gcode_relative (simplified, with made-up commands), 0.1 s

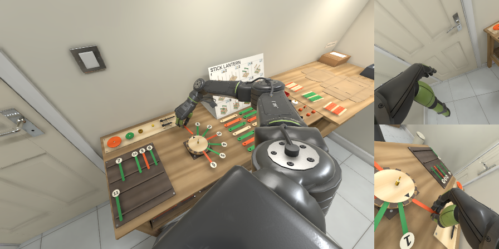R 470 -366 47, 8 6 -99, 1 100 6, 5, tips 15 36 124, 23 55 125, 6 55 124, -10 43 56, -22 42 51. L 325 493 344, 0 0 -100, -100 0 0, 96, tips 15 12 123, 21 -106 124, 4 -106 125, -13 -107 122, -28 -104 102. Base. Head -41 48. Camera 81 -51 606, 50 -44 -74, -66 -75 0

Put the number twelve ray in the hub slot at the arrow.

T1 G91 G1 X0.0 Y0.0 Z0.0 A0.0 B0.0 C0.0 S0.0
T1 M100 (thumb) 0.0 -1.0 0.6
